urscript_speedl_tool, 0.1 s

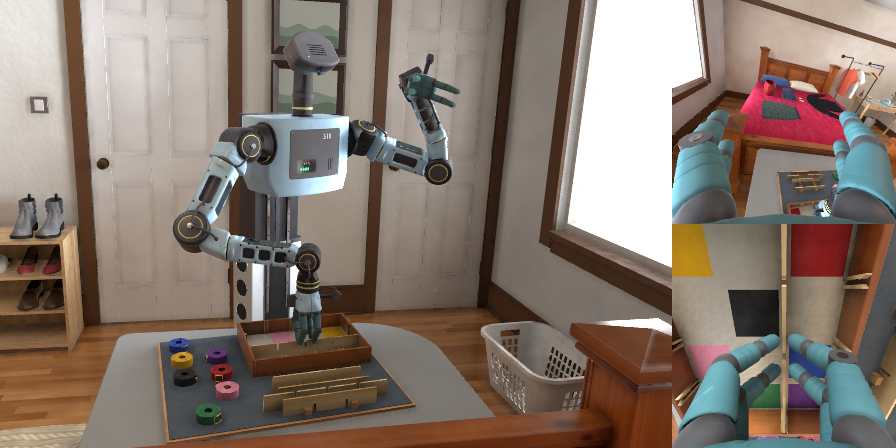R -55 675 1455, 0 100 0, 32 0 -95, 8, tips 19 -12 131, 19 12 131, -19 12 131, -19 -12 131. L 262 29 1648, 12 13 -98, -97 -21 -15, 112, tips 19 66 131, 19 -66 131, -19 -66 131, -19 66 131. Base. Camera 739, 1 24 97, 100 -4 0

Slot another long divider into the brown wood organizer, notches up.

speedl(in_tool([-0.008, 0.084, -0.103, 0.00, 0.00, 0.00]), a=5) # right
rq_move(236) # right
set_thumb([0.000, 0.000, 0.000]) # right
set_index([0.000, 0.000, 0.000]) # right
set_middle([0.000, 0.000, 0.000]) # right
set_ring([0.000, 0.000, 0.000]) # right
speedl(in_tool([0.000, 0.000, 0.000, 0.00, 0.00, 0.00]), a=5) # left
rq_move(0) # left
set_thumb([0.000, 0.000, 0.000]) # left
set_index([0.000, 0.000, 0.000]) # left
set_middle([0.000, 0.000, 0.000]) # left
set_ring([0.000, 0.000, 0.000]) # left
set_base([0.000, 0.000, 0.00])
